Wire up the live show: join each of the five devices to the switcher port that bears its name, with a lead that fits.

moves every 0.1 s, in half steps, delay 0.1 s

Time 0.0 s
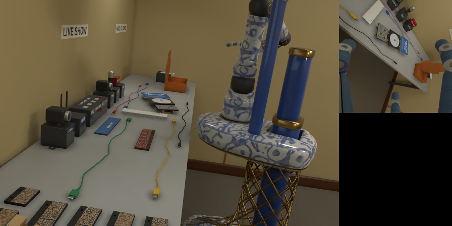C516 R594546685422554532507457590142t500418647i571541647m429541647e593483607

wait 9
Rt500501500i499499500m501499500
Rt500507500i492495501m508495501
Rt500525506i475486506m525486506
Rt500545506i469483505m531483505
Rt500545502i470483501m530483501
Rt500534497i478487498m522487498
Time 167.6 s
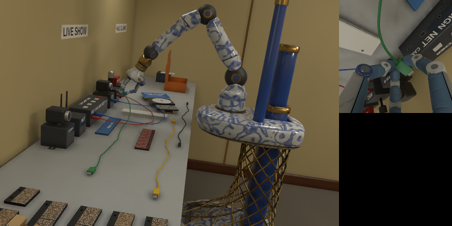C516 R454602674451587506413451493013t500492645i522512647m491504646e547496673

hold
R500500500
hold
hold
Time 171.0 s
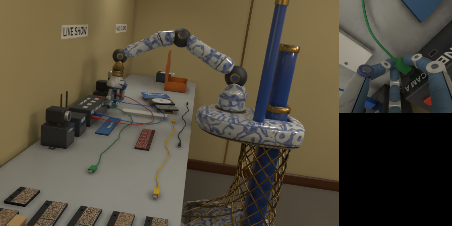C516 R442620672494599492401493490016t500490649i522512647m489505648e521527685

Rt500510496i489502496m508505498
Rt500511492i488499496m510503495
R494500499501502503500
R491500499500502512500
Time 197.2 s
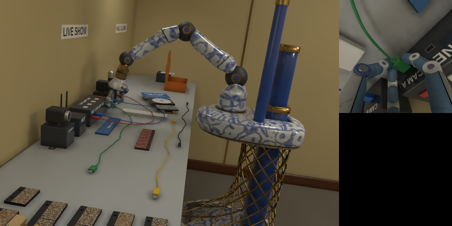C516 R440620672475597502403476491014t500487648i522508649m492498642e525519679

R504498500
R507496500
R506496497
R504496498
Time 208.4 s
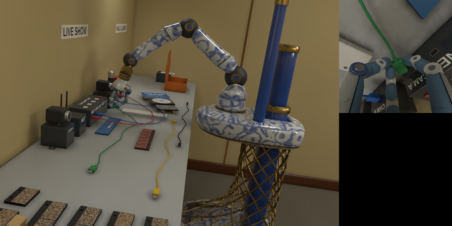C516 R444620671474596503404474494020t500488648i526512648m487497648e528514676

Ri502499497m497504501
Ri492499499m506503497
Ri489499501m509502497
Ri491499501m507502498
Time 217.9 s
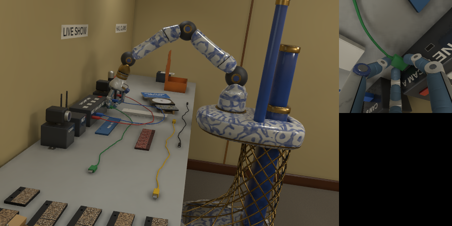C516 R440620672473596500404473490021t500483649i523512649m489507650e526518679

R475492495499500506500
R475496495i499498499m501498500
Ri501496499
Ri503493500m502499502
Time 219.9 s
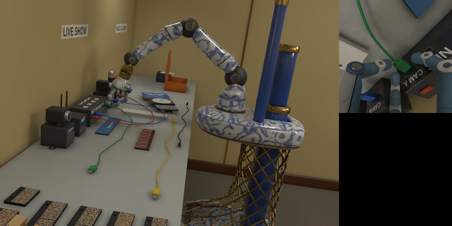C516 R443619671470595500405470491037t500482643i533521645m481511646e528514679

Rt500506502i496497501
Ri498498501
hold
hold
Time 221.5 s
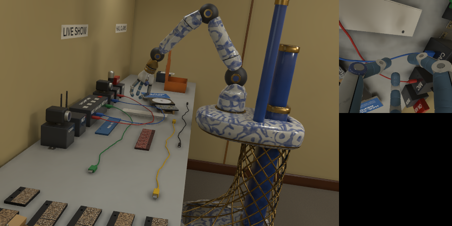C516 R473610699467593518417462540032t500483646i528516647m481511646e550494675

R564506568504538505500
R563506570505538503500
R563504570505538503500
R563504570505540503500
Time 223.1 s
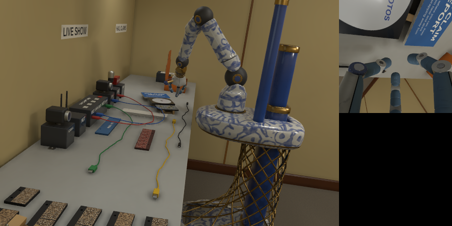C516 R529615760501585553501447585032t500483646i528516647m481511646e543499676

R521500524
R506500506
hold
R500500500
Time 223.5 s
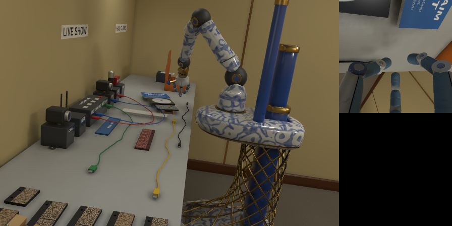C516 R534615766505584554509446583032t500483646i528516647m481511646e542501680

hold
B500503500
B500509500
B500516500
B500523500
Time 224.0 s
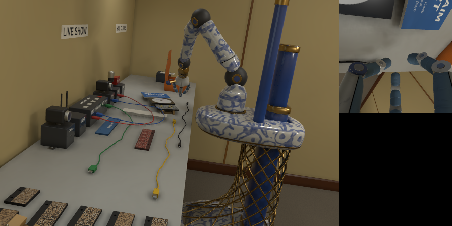C516 R534615764505584554509446583032t500483646i528516647m481511646e541501678

B500528500
B500534500
B500539500
B500544500
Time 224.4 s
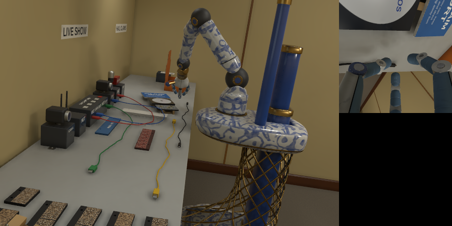C516 R532615749505584554509446583032t500483646i528516647m481511646e540501662

B500548500
B500551499
B500554499
B500556500
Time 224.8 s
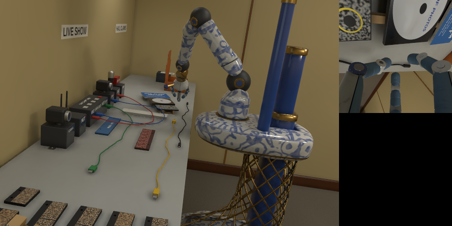C516 R531615730505584554509446583032t500483646i528516647m481511646e538501647

B499558500
B499558499
B500558499
B500557500
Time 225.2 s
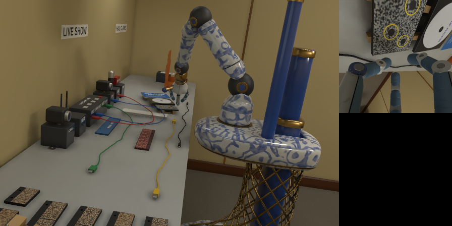C516 R528615703506584554509446583032t500483646i528516647m481511646e535501616

B500556500
B500553500
B500549500
B500545500
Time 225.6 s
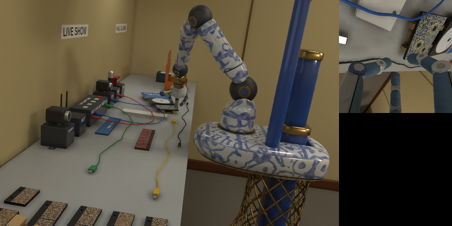C516 R525615680506584554509445583032t500483646i528516647m481511646e532501593

B500541499
B500536499
B500531500
B500525500
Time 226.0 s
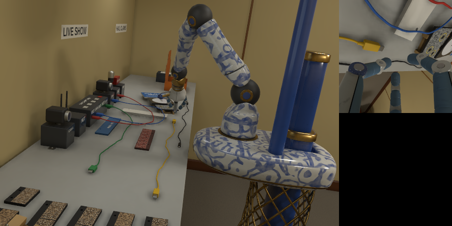C516 R524615666506584554509445583032t500483646i528516647m481511646e531501581

B500519500
B500512500
B500506500
hold
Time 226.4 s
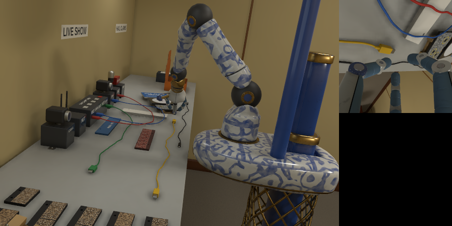C516 R523615659506584554509445583032t500483646i528516647m481511646e530501572

hold
hold
hold
Rt500514497i495497500m496502500
Rt500533481
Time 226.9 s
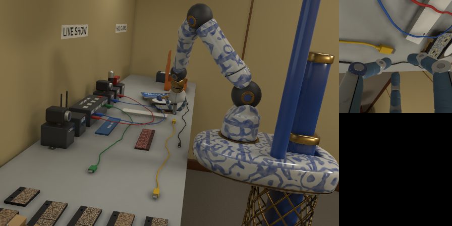C516 R523615659506584554509446583032t500483646i528516647m481511646e530501572

Rt500537468
Rt500530466
Rt500515477
Rt500506488
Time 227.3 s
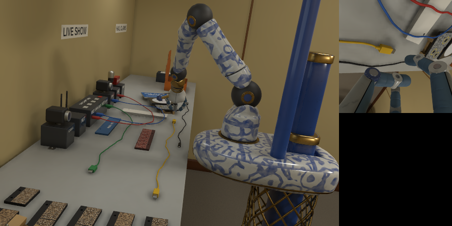C516 R523615659506584554509446583035t500523616i523514647m477513646e530501572

Rt500500493
hold
hold
R500518496t500500499
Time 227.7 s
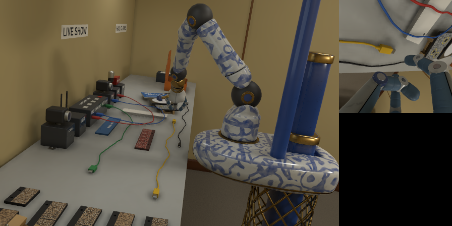C516 R523615659506584554509446583039t500528602i523514647m477513646e530501572

R502536492500498500500t500500499
R503546490
R503548490500498500500
R502544492t500500501
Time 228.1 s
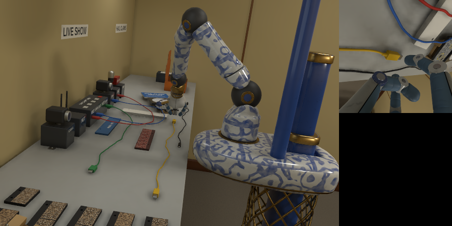C516 R524624657505584554508446583039t500528601i523514647m477513646e524507573

R500538496
R501528498
R500520500
R500510500
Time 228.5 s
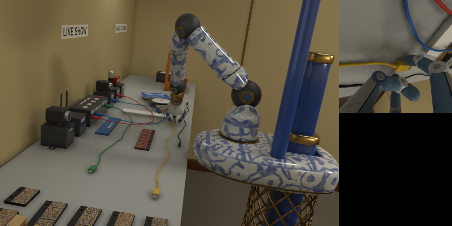C516 R524630656505584554508446584039t500528602i523514647m477513646e520511575

hold
Ri501498500m501499500
hold
Ri502497501m501498501
R500498500i502496501
R500494500i502495501m501497501
Ri501496500
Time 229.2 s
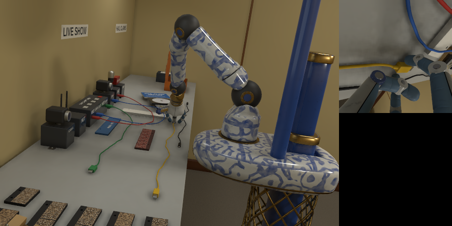C516 R524631656505584554508445583038t500528602i523513647m477513647e520512575

Ri500498499m500500499
Ri498502498m500502499
Ri498504498m499502499
Ri499503500
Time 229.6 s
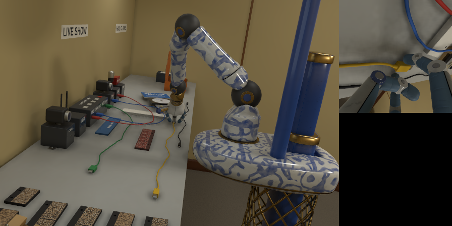C516 R524630656505584554508446584037t500528602i523511646m478512647e520511575

hold
Ri491495501m509495500
hold
hold
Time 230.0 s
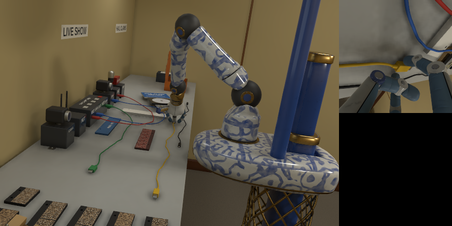C516 R524630656505584554508446584032t500528602i519511647m481511647e520511575

hold
Ri496497499m504498499
Ri494496498m506497499
Ri493494498m508496499
Ri491494497m509496498
Ri490494496m510496497
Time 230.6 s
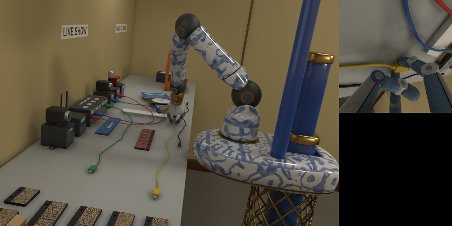C516 R524630656505584554508445583025t500528602i515508648m486508648e520511575

Ri489495494m510497495
Rm511497493
Ri488497492m511498492
Ri488498492m511499492
hold
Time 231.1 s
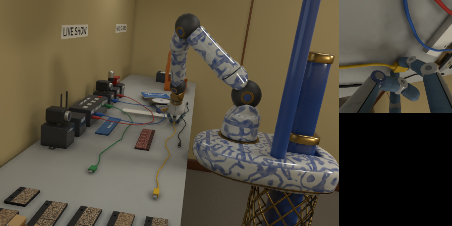C516 R524630656505584554508445583024t500528602i514507646m486506646e520511575

hold
hold
R500490500
R500478500
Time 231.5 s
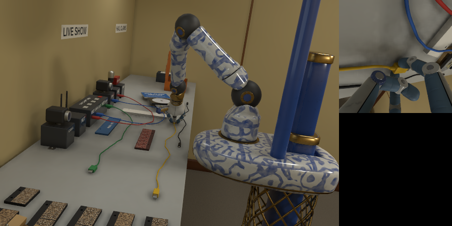C516 R524630656505584554508446584024t500528602i514506645m486507644e520511575

R500464500
R500458500
R500472500
R500490500
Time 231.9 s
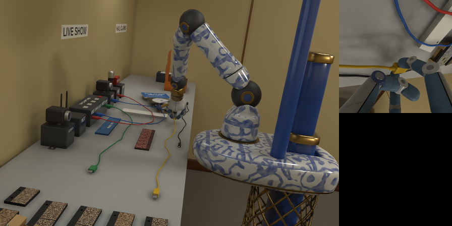C516 R524623656505584554508446584024t500528602i514506644m486507644e524506573

hold
hold
R498478499500496500500
R489452498500490500500
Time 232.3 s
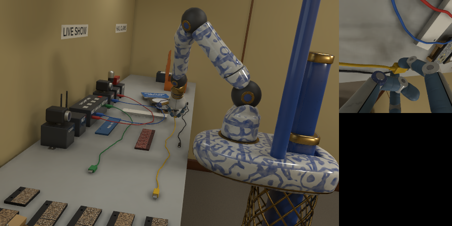C516 R524622656505584554508446584024t500528602i514506644m486507644e525505572

R474426496500480500500
R459412494500468500500
R450406494500462500500
R446408494500460500500
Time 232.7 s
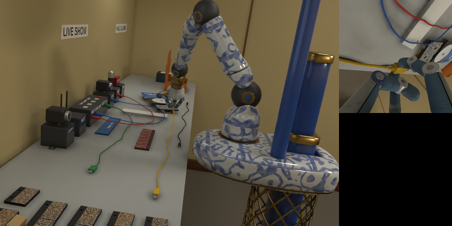C516 R518608656497584554496446584024t500528602i514506644m486507644e537495569

R441410493498460499500
R440408495500460500500
R439408497499460502500
R438412496499460502500
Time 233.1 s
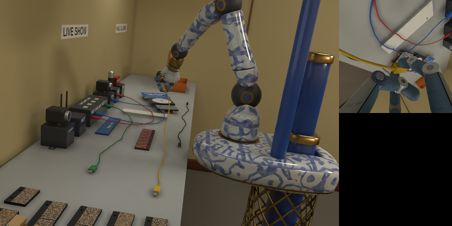C516 R506588654482584551471446579024t500528602i514506644m486507644e556486570

R430418496500460500500
R422428498500460500500
R412458504499460502500
R404494509499460502500
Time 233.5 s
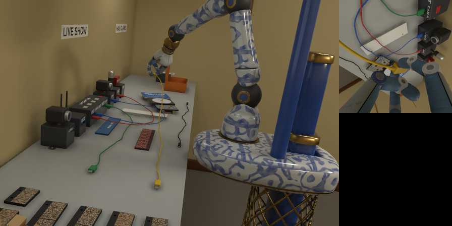C516 R491570653468584544450446567024t500528602i514506645m486507644e562485572

R411536513500460500500
R424568515500460500500
R437588521501460503500
R446598521501460503500
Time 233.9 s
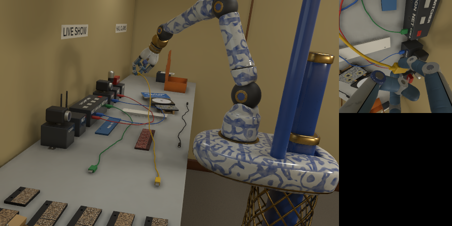C516 R472575655457584532432447550024t500528602i514506645m486507644e552491582

R448602521499460502500
R449602519499460502500
R451602520499460502500
R451598520499462502500
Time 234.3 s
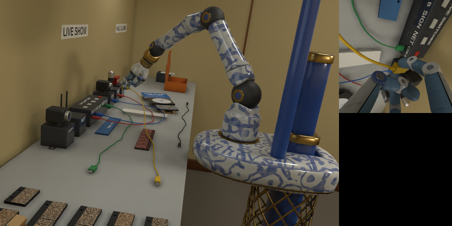C516 R459598660449584516420446526024t500528602i514506645m486507644e543507606

R460582516501470503500
R472562512502480501500
R488534505
hold
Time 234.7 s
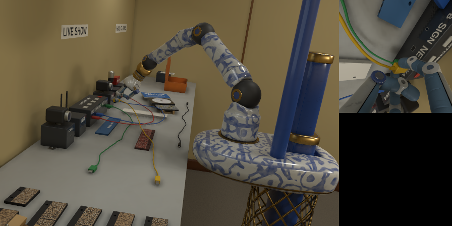C516 R451613663446584506416446510024t500528602i514506645m486507644e539520615

hold
hold
hold
hold
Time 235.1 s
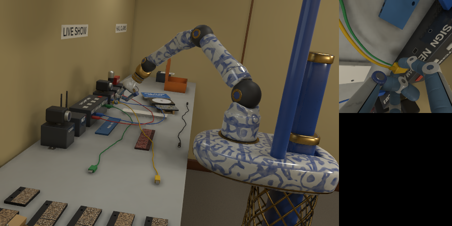C516 R451614663446584506417446510024t500528602i514506645m486507644e539520615

R495508492501500503500
R491518483500500504500
R489524479500500504500
R488526477501500505500
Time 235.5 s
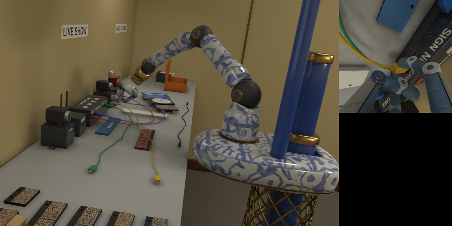C516 R450616661444583506418444510024t500528602i514506645m486507644e540520616

R485524477501498505500
R486522480500498504500
R485514486
R488508493
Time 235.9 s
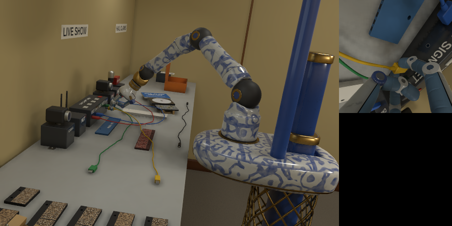C516 R446621656442581506420441509024t500528602i514506645m486507644e539522617

R492502498
hold
hold
hold
R498500499
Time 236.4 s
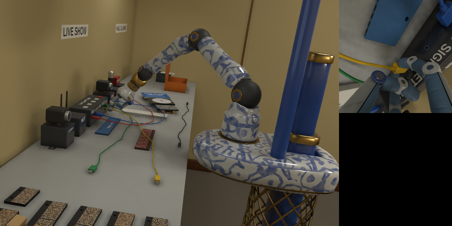C516 R445622656441581506420441509024t500528602i514506645m486507644e538524617

R496498502
R494498503
R490500501
R488500500
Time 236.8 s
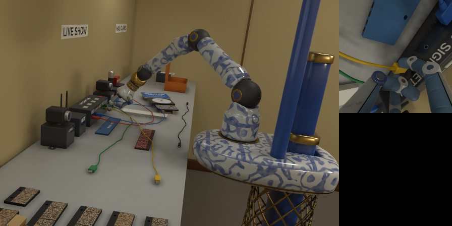C516 R443622656442581506420441509024t500528602i514506645m486507644e537524617

R487498502
R491498499
R494500499
hold
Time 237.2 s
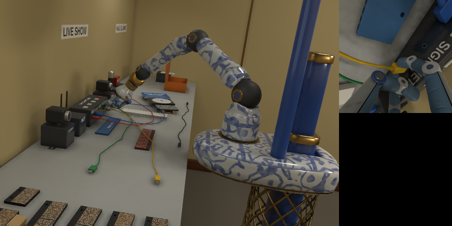C516 R442621656442581506420441509023t500528602i514505644m486505644e536525616

hold
Ri487499501m515497500
Ri483500500m517499500
Ri481503499m518502499
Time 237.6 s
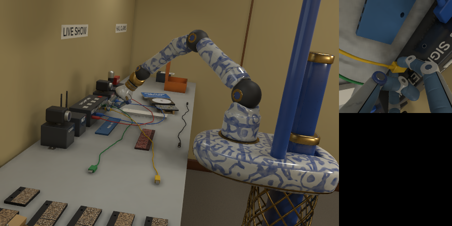C516 R442621656442581506420441509022t500528602i514503647m486503647e535525616

Ri478505496m521505497
Ri473506492m526506493
Ri470506486m530506488
hold
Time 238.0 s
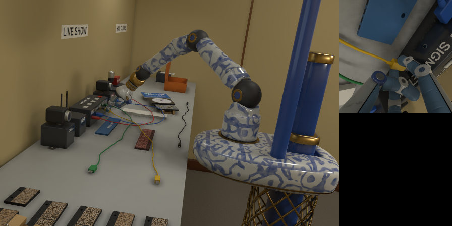C516 R443622656442581506419441509022t500528602i514505652m487505651e536525616

hold
hold
R490492501
R488486500
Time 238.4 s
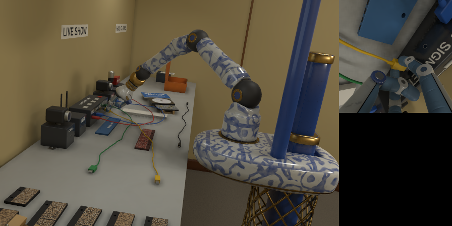C516 R443621656442581506419442509022t500528602i514506651m488505651e536525616

R487488499m528505488
R487496499i469503485
R488498500
R487500502501500503500
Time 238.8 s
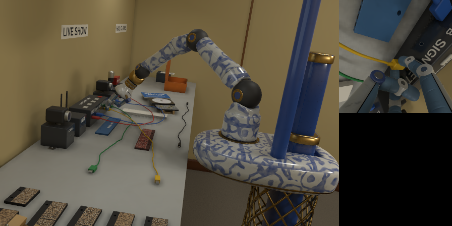C516 R442620656442581506419442509022t500528602i514506651m488505651e535525616

hold
R488500500
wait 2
R494500499
R499500497
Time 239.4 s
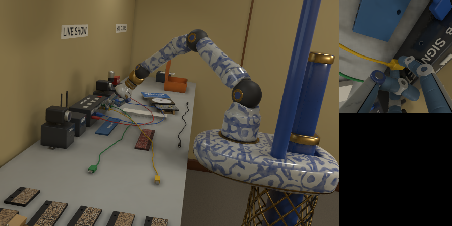C516 R441620657442581506420441509022t500528602i514506650m487505651e535525616

R504500498
R505500499
R503500499
R501498498
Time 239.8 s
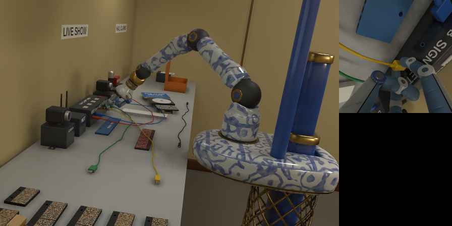C516 R443620656441581506420441509025t500528602i513510651m487509652e536524616

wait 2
Ri493501496m506502497
Ri510504498m489505498
Ri513506498m487506498
Ri514505498m487506498
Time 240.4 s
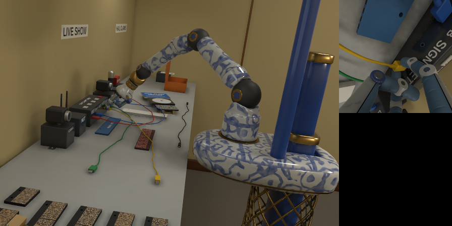C516 R443620656441581506420441509028t500528602i515511650m484511651e536524616

Ri505501499m496501498
Ri498498499m503498498
Ri495497499
hold
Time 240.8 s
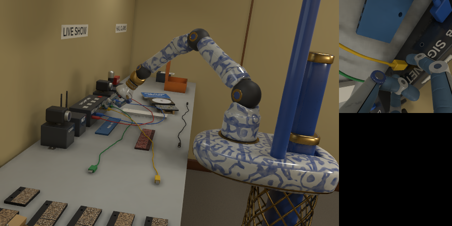C516 R443620656441581506420441509041t500528602i525515648m475514648e537524616

Rm502499499
Rm501499499
hold
hold
R514504499500500488500
